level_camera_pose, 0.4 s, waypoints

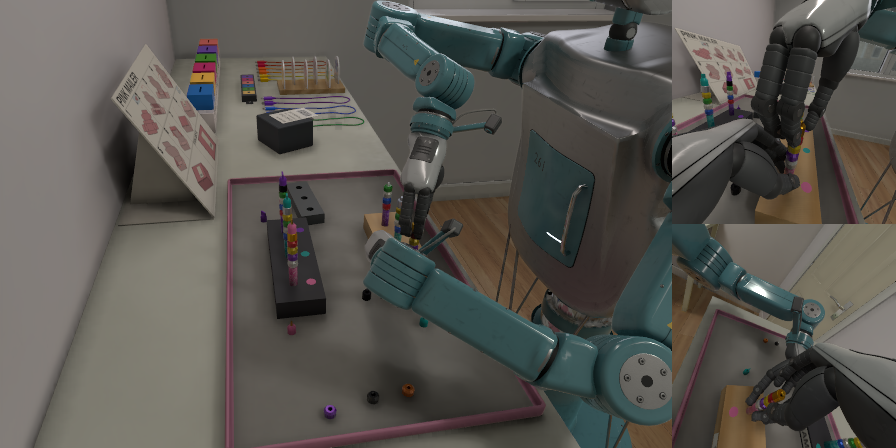R 139 410 650, 0 100 0, -44 0 -90, 22, tips 15 28 124, 24 66 125, 7 66 125. L 135 483 646, 56 67 49, 65 1 -76, 9, tips 15 -35 125, 24 -58 126, 7 -60 126. Base. Camera 547, 1 54 84, 100 -3 0
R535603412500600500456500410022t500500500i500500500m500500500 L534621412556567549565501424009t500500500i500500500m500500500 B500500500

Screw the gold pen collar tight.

R535602412500600500526500404019t500502501i500496500m499496500 L534621411557567548565501424000t501488496i499505498m500506498
